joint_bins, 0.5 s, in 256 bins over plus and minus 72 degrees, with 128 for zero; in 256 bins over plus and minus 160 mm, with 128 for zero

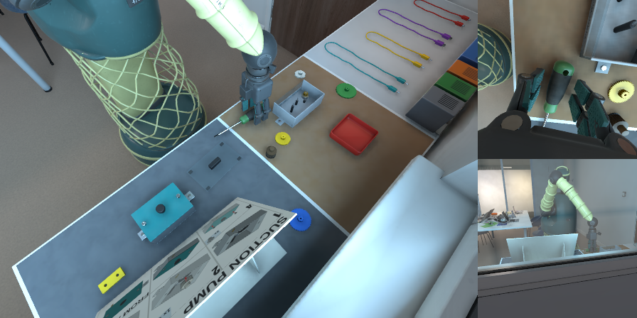R joints 130 6 28 106 -43 -37 -19, 701 -25 29, 0 1 -100, 95 -33 0, 58. Torso joints 531. Camera 960 -454 645, -28 37 -89, 80 60 -1

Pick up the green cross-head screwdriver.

127 128 128 128 126 128 129 132 128
